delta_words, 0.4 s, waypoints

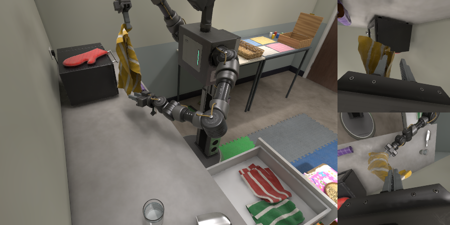R -197 284 1023, 17 91 -37, 39 -40 -83, 3. L -204 647 962, -82 10 57, -58 -18 -80, 36. Camera 1739, 0 63 78, 100 0 0

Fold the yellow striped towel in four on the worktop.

R right 0 tipaway 0 close 3 L left 21 down 8 away 18 tipaway 0
